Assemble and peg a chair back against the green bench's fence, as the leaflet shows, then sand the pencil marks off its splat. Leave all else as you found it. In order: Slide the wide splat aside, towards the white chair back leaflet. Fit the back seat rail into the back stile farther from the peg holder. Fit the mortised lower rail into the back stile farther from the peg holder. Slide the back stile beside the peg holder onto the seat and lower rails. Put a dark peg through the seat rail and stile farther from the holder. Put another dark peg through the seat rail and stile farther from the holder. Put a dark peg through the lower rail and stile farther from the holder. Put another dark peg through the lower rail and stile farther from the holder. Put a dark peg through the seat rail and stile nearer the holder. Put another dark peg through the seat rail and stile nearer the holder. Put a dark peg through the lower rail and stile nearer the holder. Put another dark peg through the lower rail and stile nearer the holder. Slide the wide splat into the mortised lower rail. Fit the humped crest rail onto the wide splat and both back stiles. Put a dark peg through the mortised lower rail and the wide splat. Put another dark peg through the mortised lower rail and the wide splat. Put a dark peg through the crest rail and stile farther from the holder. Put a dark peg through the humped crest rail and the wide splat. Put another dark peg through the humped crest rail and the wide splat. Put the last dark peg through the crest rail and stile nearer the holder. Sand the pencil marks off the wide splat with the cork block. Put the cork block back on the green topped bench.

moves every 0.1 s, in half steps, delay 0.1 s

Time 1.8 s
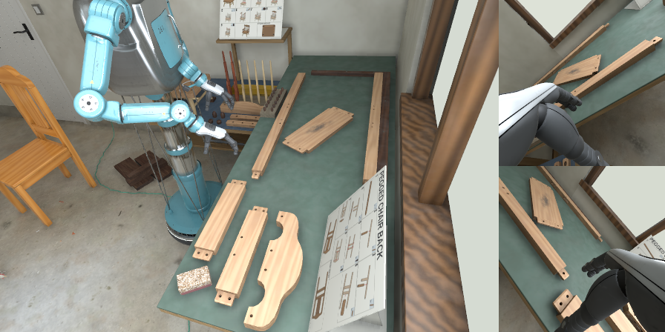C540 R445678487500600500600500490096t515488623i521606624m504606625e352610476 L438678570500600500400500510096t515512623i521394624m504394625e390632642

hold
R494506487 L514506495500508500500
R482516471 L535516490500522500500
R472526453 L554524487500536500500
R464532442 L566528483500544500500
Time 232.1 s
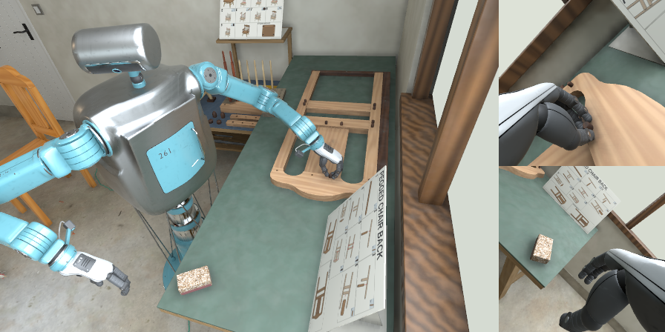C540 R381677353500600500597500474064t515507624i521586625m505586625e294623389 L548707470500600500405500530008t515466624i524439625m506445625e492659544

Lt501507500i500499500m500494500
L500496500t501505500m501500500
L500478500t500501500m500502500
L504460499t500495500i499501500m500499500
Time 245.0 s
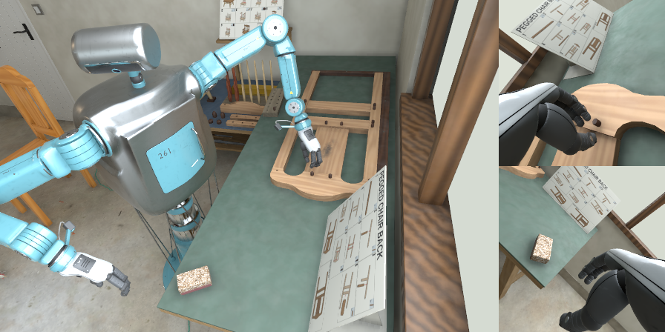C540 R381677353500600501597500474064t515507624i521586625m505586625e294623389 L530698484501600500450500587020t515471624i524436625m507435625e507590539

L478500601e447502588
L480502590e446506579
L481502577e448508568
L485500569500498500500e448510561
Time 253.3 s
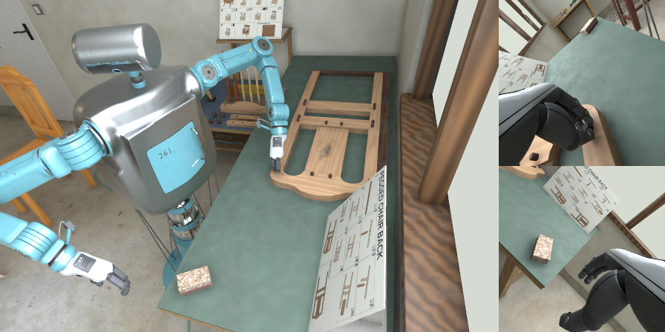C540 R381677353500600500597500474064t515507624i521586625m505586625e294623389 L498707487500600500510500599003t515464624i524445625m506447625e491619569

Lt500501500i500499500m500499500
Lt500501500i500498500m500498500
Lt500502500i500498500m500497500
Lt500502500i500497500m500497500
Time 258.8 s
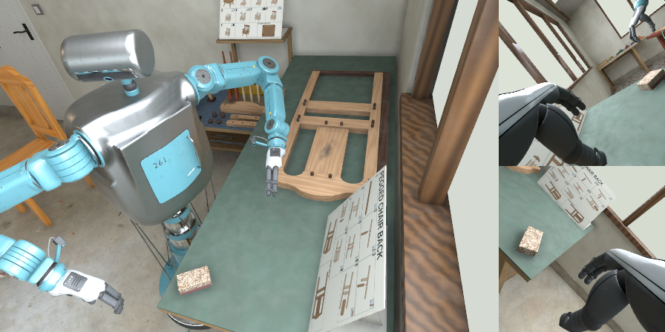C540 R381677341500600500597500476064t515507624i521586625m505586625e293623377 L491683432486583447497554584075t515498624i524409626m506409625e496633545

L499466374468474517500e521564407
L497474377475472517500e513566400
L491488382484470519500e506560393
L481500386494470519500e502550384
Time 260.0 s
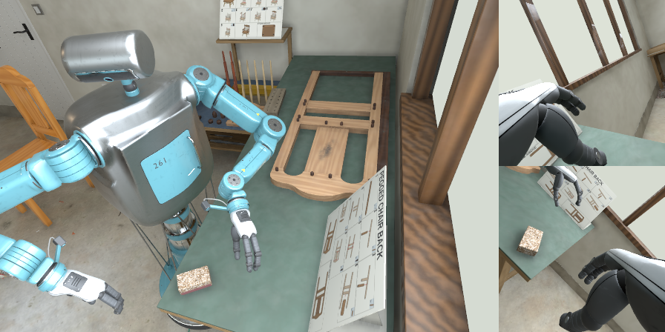C540 R381677341500600500597500476064t515507624i521586625m505586625e293624377 L466685368493583445448544573075t516498624i524409626m506409625e493657476

L395522493543512495500
L403518504539514492500
L410514511536516492500
L421508516533516491500
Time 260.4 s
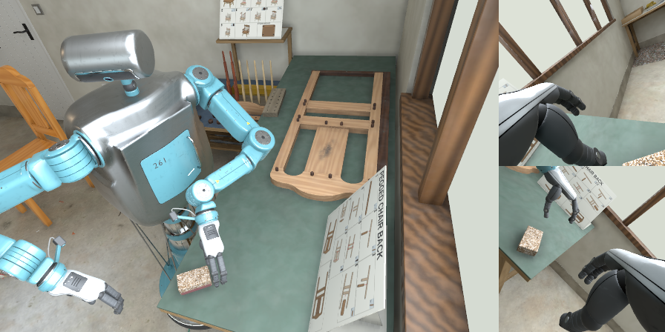C540 R381677341500600500597500476064t515507624i521586625m505586625e293623377 L443691367493596473455521587075t516498624i524409626m506409625e482655459

L433504520529516492500
L445502519521514492500
L460500516517510493500
L474500511512506496500
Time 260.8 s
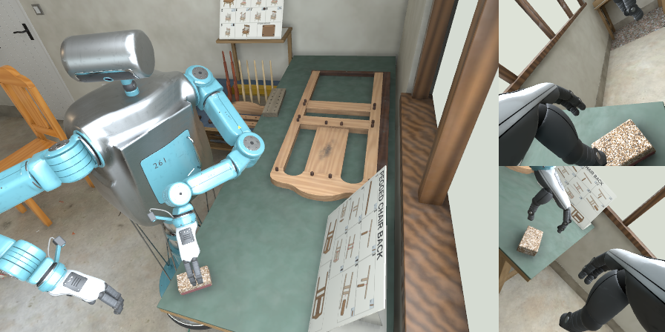C540 R381677341500600500597500476064t515507624i521586625m505586625e293623377 L429693372498600494466505594075t516498624i524409626m506409625e474652450

L486500505506504498500
hold
hold
L500516500
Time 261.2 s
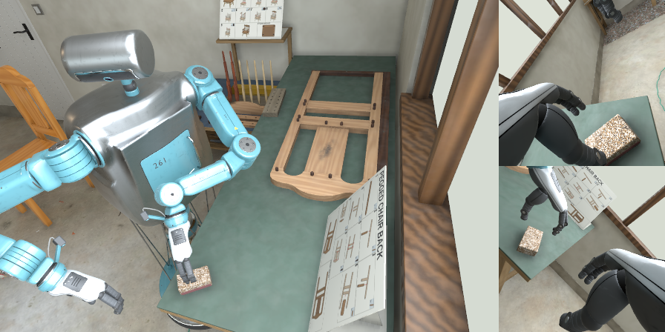C540 R381677341500600500597500476064t515507624i521586625m505586625e293623377 L425693374500600500470500595075t516498624i524409626m506409625e472651447

L500530500
L500536500
L501532502
L501520502503500500500
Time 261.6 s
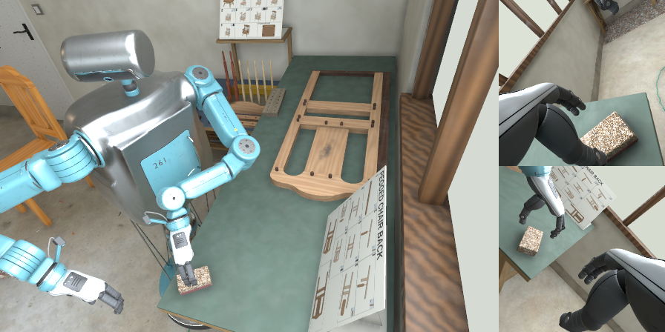C540 R381677341500600500597500476064t515507624i521586625m505586625e293623377 L425698374500600500470500595075t516498624i524409626m506409625e471653448

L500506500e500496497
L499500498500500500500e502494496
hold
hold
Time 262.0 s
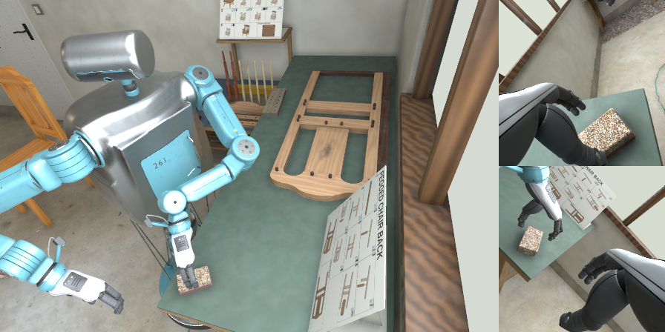C540 R381677341500600500597500476064t515507624i521586625m505586625e293623377 L425700374500600501469499595075t516498624i524409626m506409625e471653448

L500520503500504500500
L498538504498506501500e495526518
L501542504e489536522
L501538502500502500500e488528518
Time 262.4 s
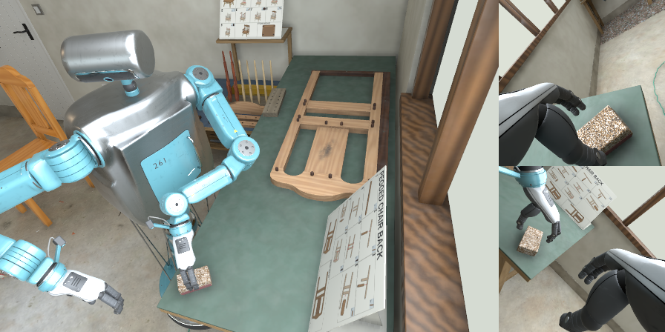C540 R381677341500600500597500476064t515507624i521586625m505586625e293623377 L425704374500600500472500596075t516498624i524409626m506409625e470656450

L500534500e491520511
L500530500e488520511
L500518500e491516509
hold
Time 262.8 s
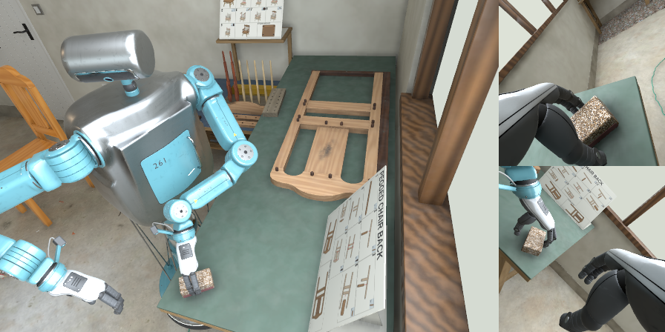C540 R381677341500600500597500476064t515507624i521586625m505586625e293624377 L425712374500600500473500596075t516498624i524408626m506408625e468661453

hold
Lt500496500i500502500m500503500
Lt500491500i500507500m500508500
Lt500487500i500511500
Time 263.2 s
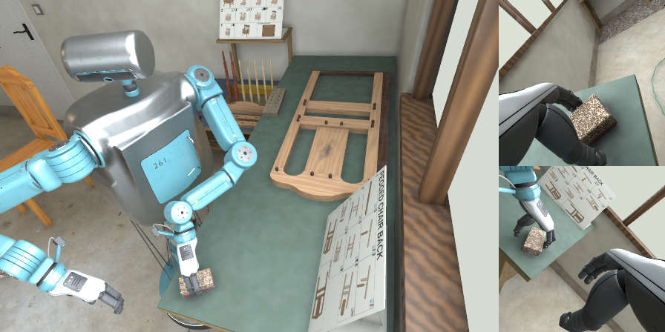C540 R381677341500600500597500476064t515507624i521586625m505586625e293624377 L425712374500600500473500596073t516497624i524409626m506409625e467662453

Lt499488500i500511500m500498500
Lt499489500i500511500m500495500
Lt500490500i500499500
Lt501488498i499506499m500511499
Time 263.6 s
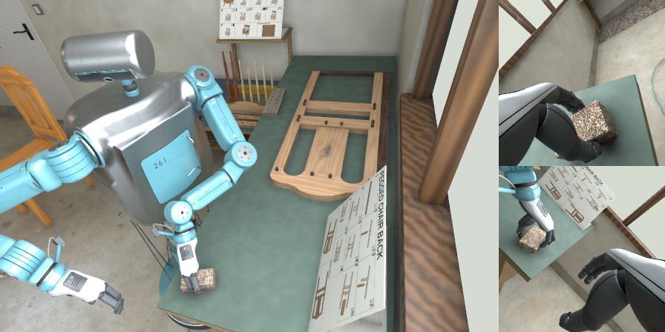C540 R381677341500600500597500476064t515507624i521586625m505586625e293624377 L425712374500600500473500596057t515486625i525419626m506410625e467662453

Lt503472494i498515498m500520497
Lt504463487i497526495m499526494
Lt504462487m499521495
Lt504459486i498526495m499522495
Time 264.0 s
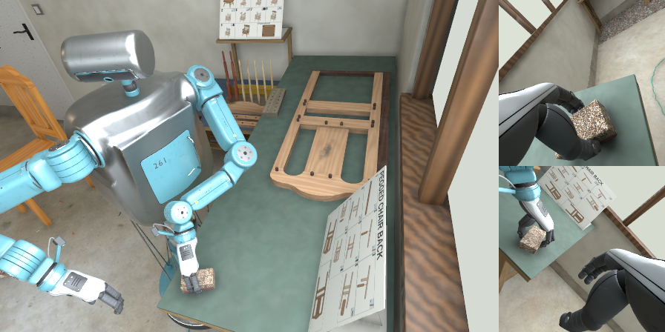C540 R381677341500600500597500476064t515507624i521586625m505586625e293624377 L425713374500600500473500596051t515483624i524419625m506416625e467662453

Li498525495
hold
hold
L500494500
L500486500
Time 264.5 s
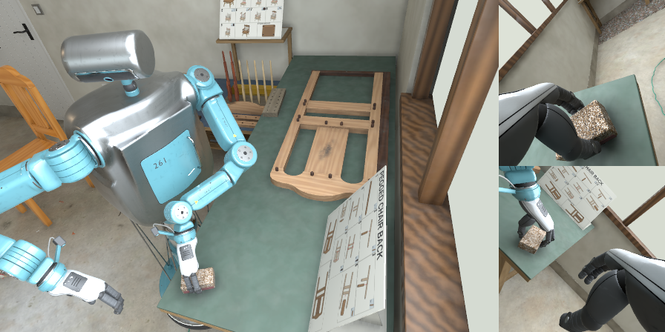C540 R381677341500600500597500476064t515507624i521586625m505586625e293624377 L425712374500600500473500596051t515484625i524420625m506416625e467662453

L500480500
L500474500
L500460500
L500446500
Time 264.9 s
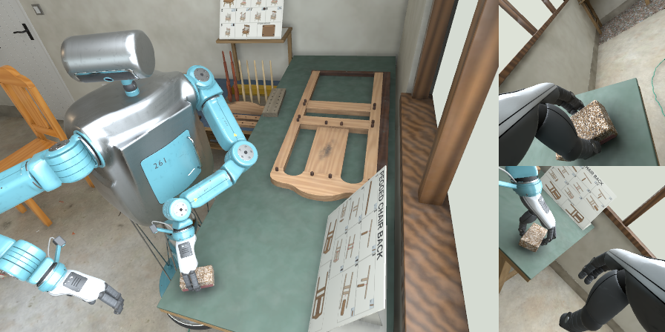C540 R381677341500600500597500476064t515507624i521586625m505586625e293624377 L425709374500600500473500596051t516484625i524420625m505417625e468661453

L500444500
L505450504
L523472523500494500500e525490512
L549490546500486500500e544502535
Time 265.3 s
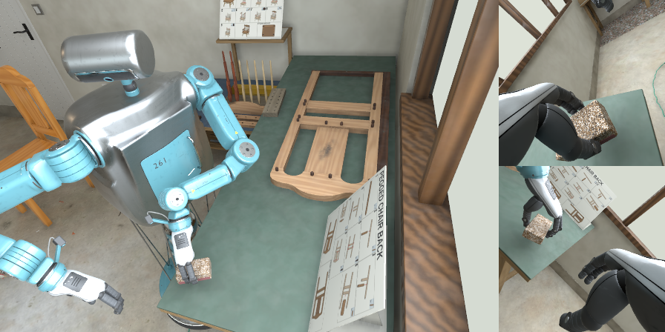C540 R381677341500600500597500476064t515507624i521586625m505586625e293624377 L425698375500600500473500596051t516484625i523420625m505417625e470658451

L574500570500480500500e557512560
L588502585500474500500e564514577
L596502592502472499500e564510587
L600504594502472499500t503458485m500520496e561506594
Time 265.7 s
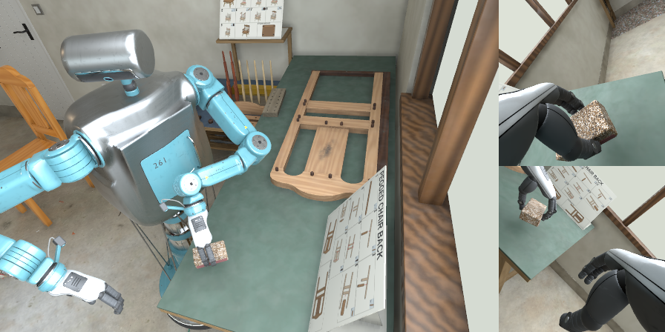C540 R381677341500600500597500476064t515507624i521586625m505586625e293623377 L440696388500600499460501591051t516484625i523420625m505417625e481659463

L600504594502472499500e556500600
L601502595503472500500e550494607
L601502595501470502500e544488611
L601504595500470500500e537480613
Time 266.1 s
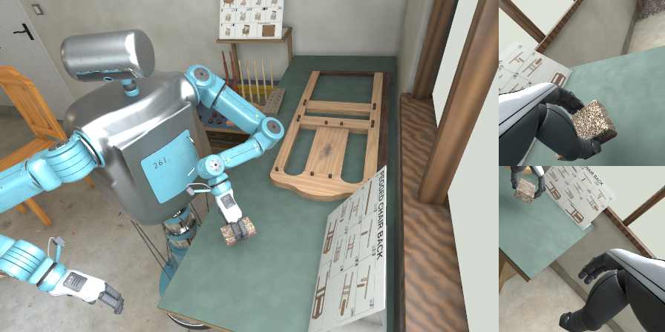C540 R381677341500600500597500476064t515507624i521586625m505586625e293623377 L461697408500600499442500581051t515483624i524420625m506416625e494659484

L600502594502472499500e529472614
L600500594502472499500e520466616
L600502594502472499500e513458613
L600502594502472499500e506450610
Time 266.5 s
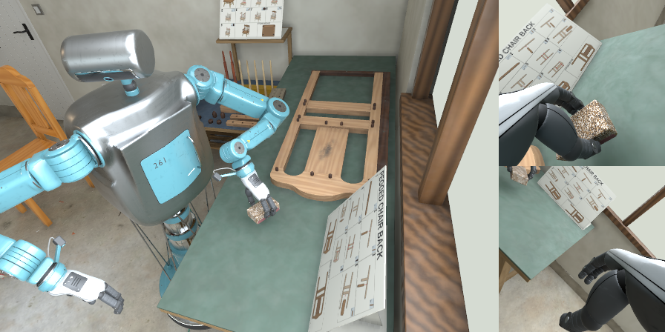C540 R381677341500600500597500476064t515507624i521586625m505586625e293623377 L482697428500600499426500567051t515483624i524420625m506416625e500654509

L600502594500472500500e497444604
L598502595500470500500e490442597
L600500594502470499500e486440588
L600500594502472499500
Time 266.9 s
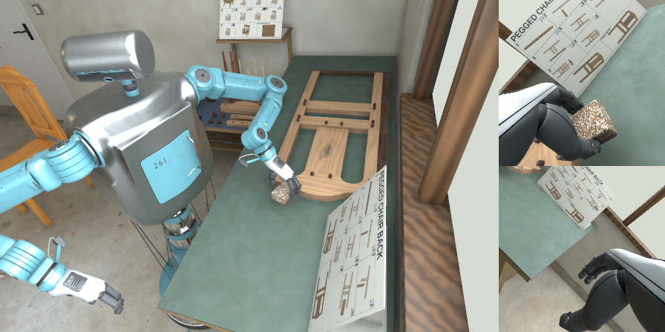C540 R381677341500600500597500476064t515507624i521586625m505586625e293623377 L504697448500600499413500550051t515483624i524420625m506416625e500642532

L600500594500472500500
L598500595500472500500t502459485m500521495
L598502595500472500500
L599502592502472499500
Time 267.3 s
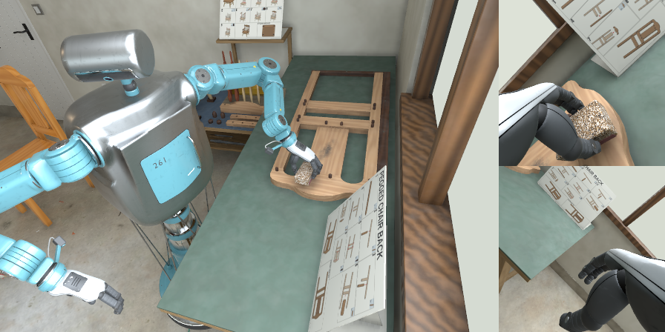C540 R381677341500600500597500476064t515507624i521586625m505586625e293623377 L525698468500600500405500531051t515483624i524420625m506416625e496630547

L590508583502474499500
L575516572500478500500
L547534546499486498500
L520544518
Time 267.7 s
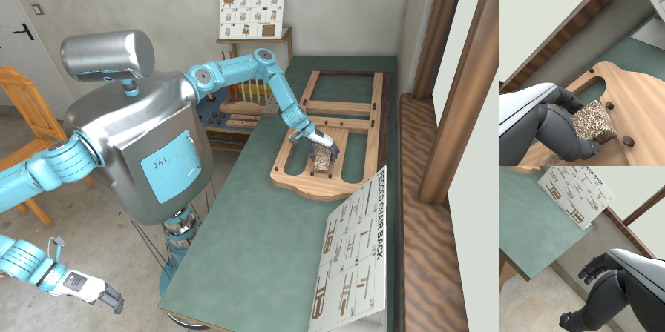C540 R381677341500600500597500476064t515507624i521586625m505586625e293623377 L544700485499600500401499513051t514483624i524420625m506416625e493624552

L502534503
hold
hold
hold
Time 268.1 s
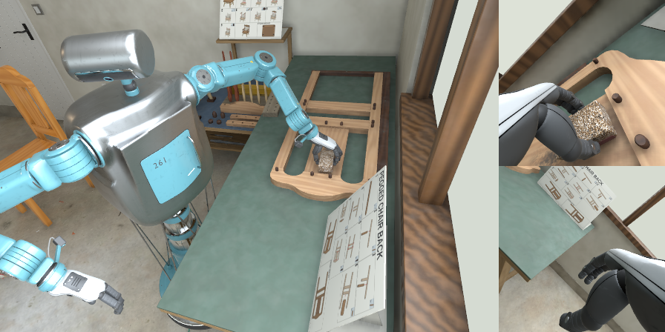C540 R381677341500600500597500476064t515507624i521586625m505586625e293623377 L547706488500600499401500510051t514483624i524420625m506416625e493627551

L500506500
L502512499
L500516500
L501514504
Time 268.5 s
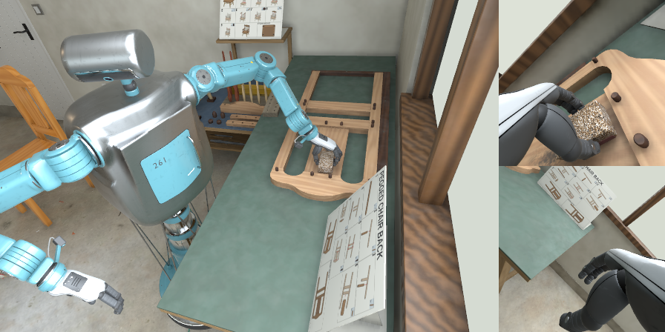C540 R381677341500600500597500476064t515507624i521586625m505586625e293623377 L547707488500600500401500510051t514483624i524420625m506416625e493627551

L508510529
L520510559
L530510591
L534510608
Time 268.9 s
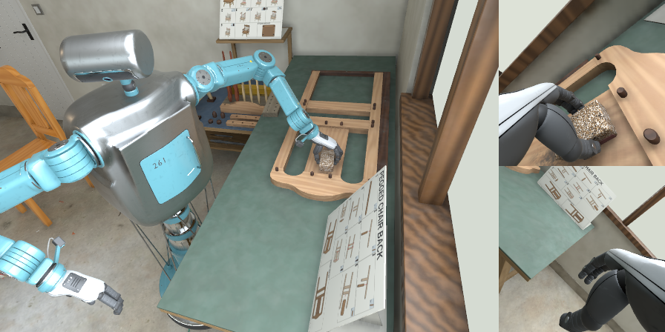C540 R380677341500600501597500476064t515507624i521586625m505586625e293623377 L549708493500600499401500511050t515483624i524420625m506416625e492625553

L538510617
L539510619
L539510619
L536510614
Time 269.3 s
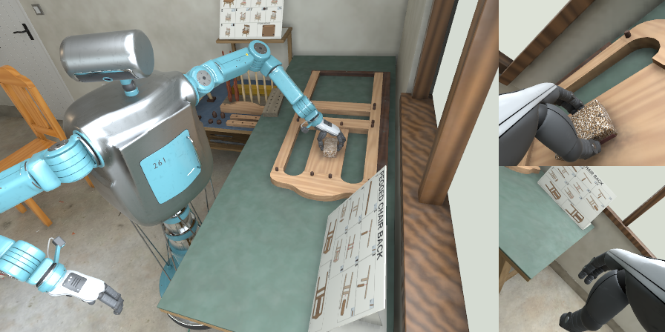C540 R380677341500600501597500476064t515507624i521586625m505586625e293623377 L556708514500600499401500511050t516483624i524420625m506417625e488618558

L530510596
L522510570
L504512519503500500500
L486512466
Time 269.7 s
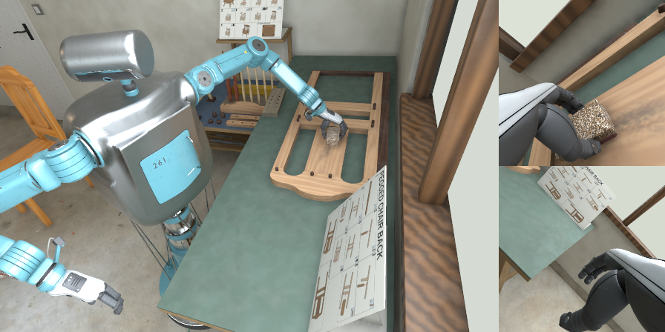C540 R380677341500600500597500476064t515507624i521586625m505586625e293623377 L563708533500600499401500510050t516483624i524420625m506417625e487615559

L471510420
L462510393
L459510382
L458510381t508459486
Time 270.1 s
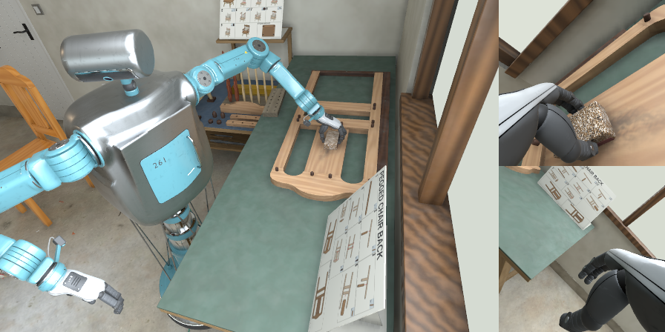C540 R381677341500600500597500476064t515507624i521586625m505586625e293623377 L558708521500600501401500510050t511483624i523420625m506416625e487616559

L459510382
L461510388e524542468
L466510406
L468510427
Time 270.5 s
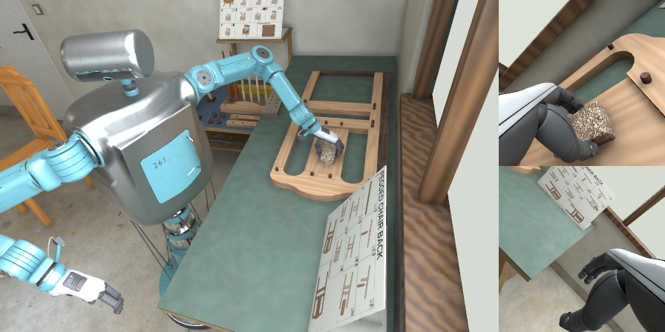C540 R381677341500600500597500476064t515507624i521586625m505586625e293623377 L550708498501600500400501510050t511483624i523420625m506416625e491624554

L460510464t509459486
L454510500
L474510536
L502510562
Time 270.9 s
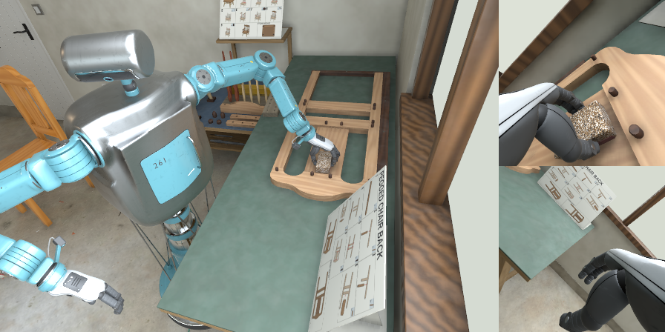C540 R381677341500600500597500476064t515507624i521586625m505586625e293623377 L543708489501600500401501510050t515483624i524420625m506416625e493626552

L523510589
L534510608
L536510618t499458485m500518495
L538510620
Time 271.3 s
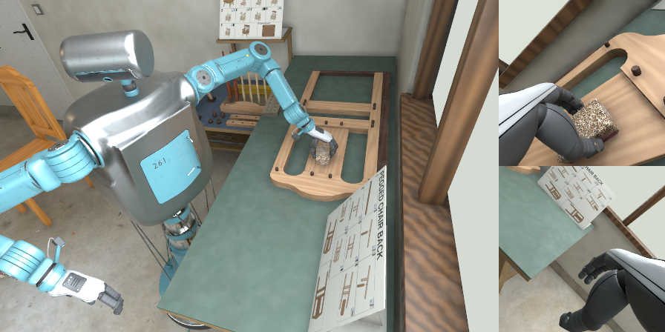C540 R380677341500600500597500476064t515507624i521586625m505586625e293623377 L547708505500600499401500511050t521484624i524420625m506418625e488618558

L538510620
L536510614t497458485
L530510596
L522510570
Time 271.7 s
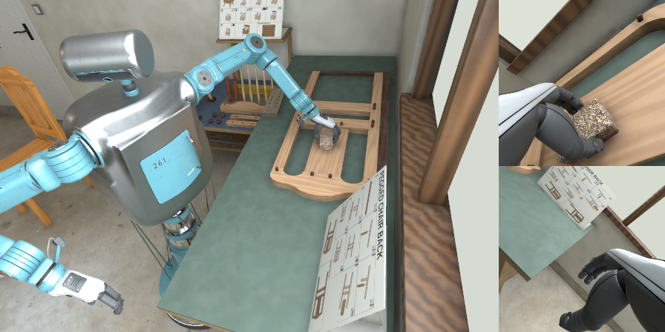C540 R380677341500600501597500476064t515507624i521586625m505586625e293623377 L555708528500600499401500511050t520484624i524420625m506418625e485612561

L505510518t497459486
L488510465
L471510420
L462510393
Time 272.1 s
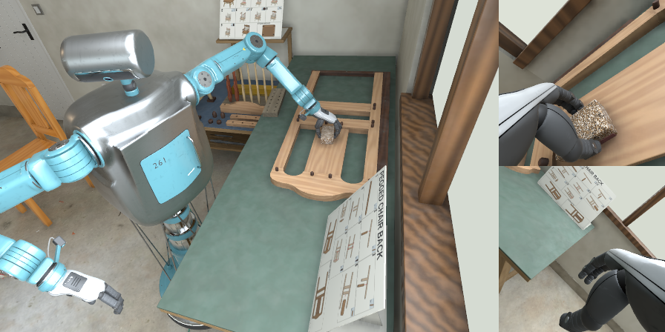C540 R381677341500600500597500476064t515507624i521586625m505586625e293623377 L556708533500600500401500510050t514483624i523420625m506416625e485611561

L459510382i499524495m500522495
L459510382
L459510385t509460487
L461510388
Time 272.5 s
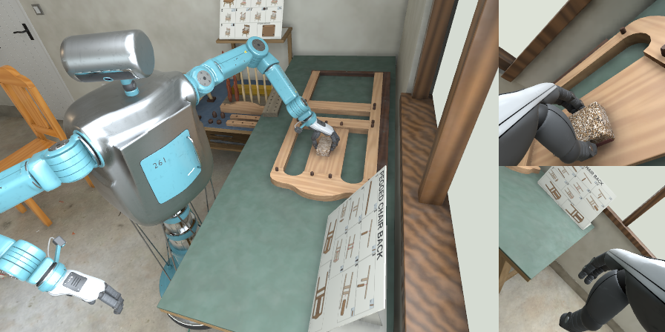C540 R381677341500600500597500476064t515507624i521586625m505586625e293623377 L549708511501600501401501510050t509483623i525420625m507415625e487616559

L465508405
L474508425
L494508453t510459486
L512508479
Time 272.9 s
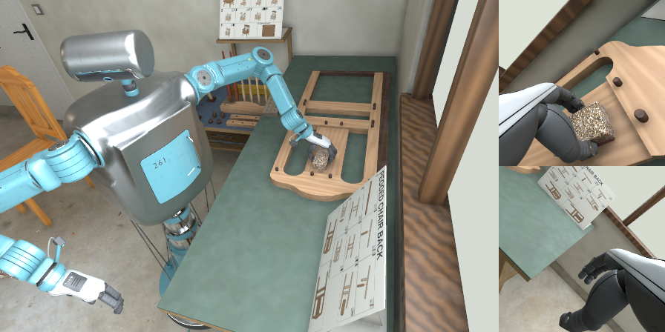C540 R381677341500600500597500476064t515507624i521586625m505586625e293623377 L542708492501600500401501510050t511483624i525420625m507415625e491625554

L523510518
L525510553
L530510589
L535510610
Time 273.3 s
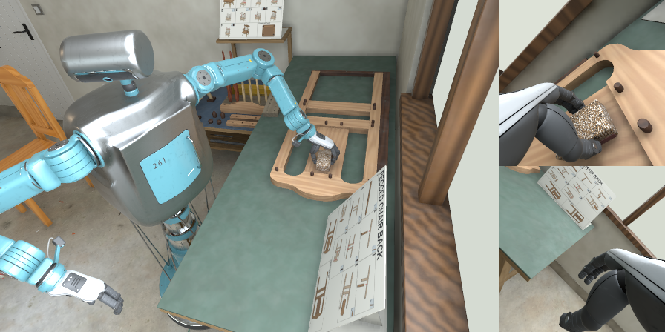C540 R380677341500600500597500476064t515507624i521586625m505586625e293623377 L546708493500600500401500511050t518484624i525420625m507417625e491624554

L539510619m498519495
L539510619
L538510617
L535510612
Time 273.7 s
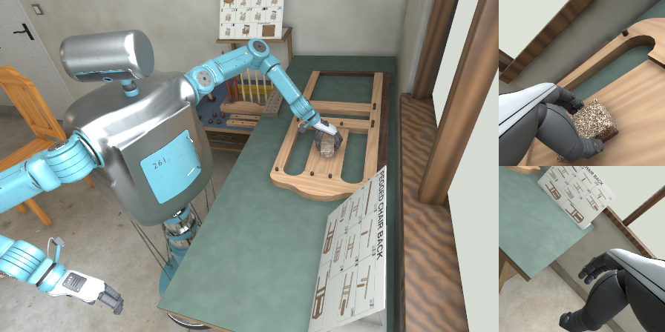C540 R380677341500600500597500476064t515507624i521586625m505586625e293623377 L554708515500600499401500511050t520484624i525420625m506418625e487616559

L530510596t499458485
L524510576
L515510546t498458486m500518496
L506510523
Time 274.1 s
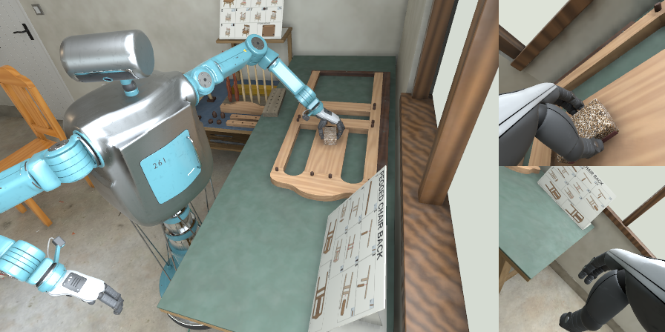C540 R380677341500600500597500476064t515507624i521586625m505586625e293623377 L560708534500600499401500511050t520484624i524420625m506418625e486613560

hold
Lt497458485
L502506506
L499486506
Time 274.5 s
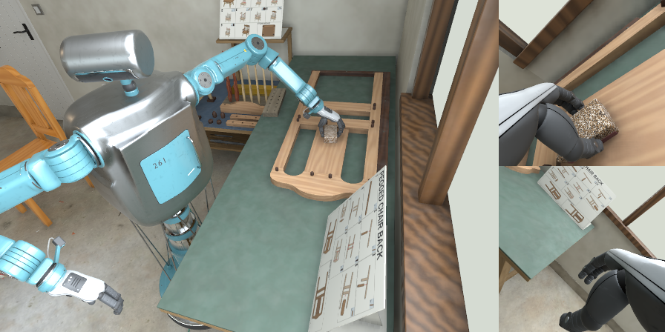C540 R380677341500600500597500476064t515507624i521586625m505586625e293623377 L561708536500600499401500510050t519484624i524420625m506418625e486613560

L498464504
L493444497
L491442494
L494464495
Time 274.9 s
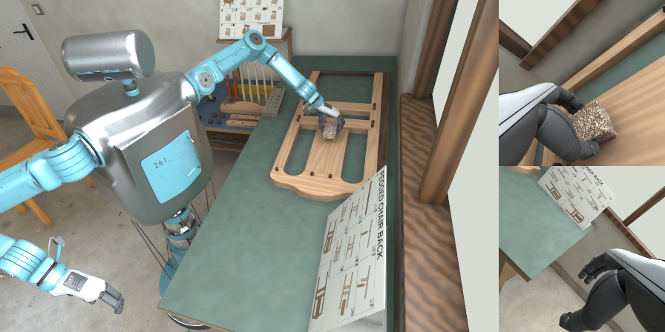C540 R381677341500600500597500476064t515507624i521586625m505586625e293623377 L560701537500600500401500510050t513483624i525420625m506416625e484608561

L497488500t504459486m500521494
hold
hold
L482500471500502500500t505459486
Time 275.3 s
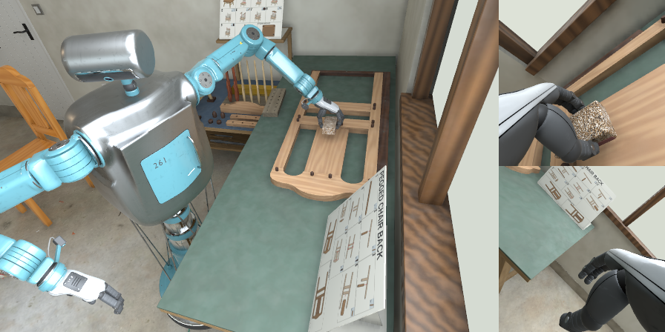C540 R381677341500600500597500476064t515507624i521586625m505586625e293623377 L559697536500600500401500511050t513483624i525420625m507416625e483604562

L463500440500506500500
L446500413500510500500
L437502395500512500500t507459486m498521495
L431502387498512501500
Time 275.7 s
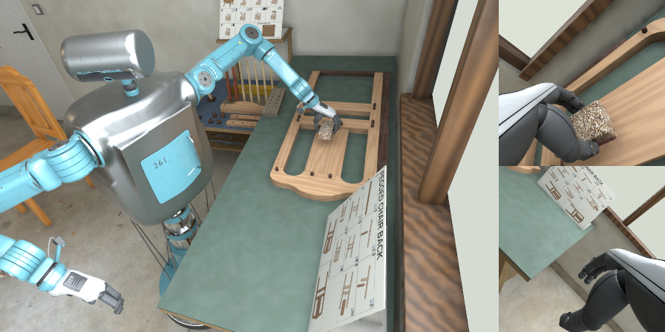C540 R381677341500600500597500476064t515507624i521586625m505586625e293623377 L552697525500600500401500514050t512483624i525420625m508416625e482604563

L430502386498514501500
L429502384500514500500
L427502382500516500500
L429500384500516500500
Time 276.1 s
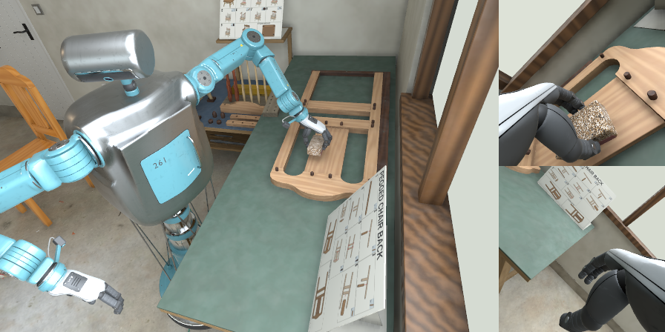C540 R381677341500600500597500476064t515507624i521586625m505586625e293623377 L537697501500600500403500524050t515484624i525420625m507416625e484609561

L427502385501518502500
L427502385498518501500
L427502385498520501500
L425500386500522500500e537582430
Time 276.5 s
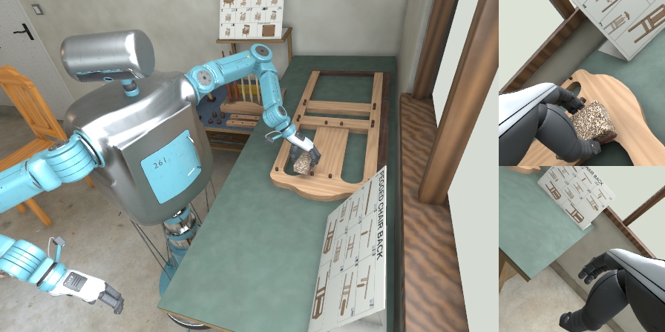C540 R381677341500600500597500476064t515507624i521586625m505586625e293623377 L521697476500600500407500536050t515484624i525420625m506417625e491623554

L424502387500522500500
L420502390500522500500
L417504392501524502500
L414502394498524501500
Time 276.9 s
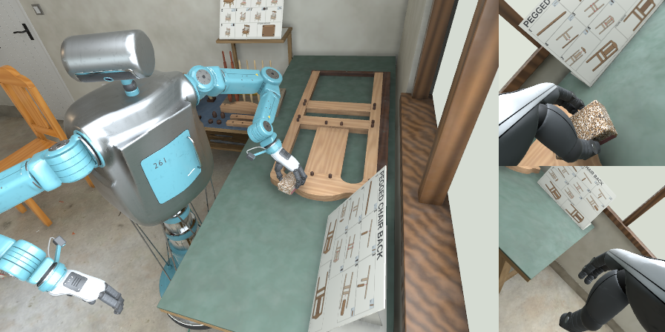C540 R381677341500600500597500476064t515507624i521586625m505586625e293623377 L505698453500600500413500550050t515484624i525420625m506417625e498642537

L411502397498522501500e503564386
L407502399500522500500e497554380
L407500402500522500500t506458486i497524495e486548378
L404500404500520500500e474542379
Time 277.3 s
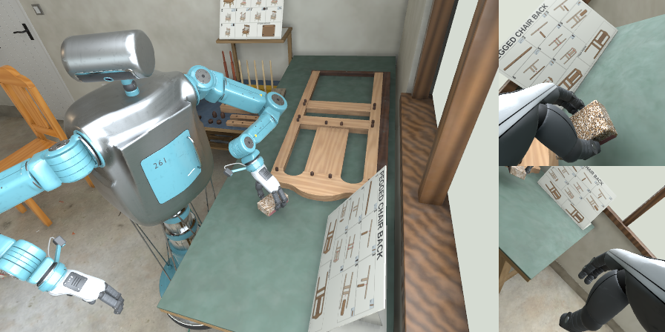C540 R381677341500600500597500476064t515507624i521586625m505586625e293623377 L486698431500600500423500564050t515484624i525420625m506417625e498656513

L400502406500520500500e465534380
L399500407498520501500e457526383
L398500410498518501500e451520388
L398500410498516501500e442514392
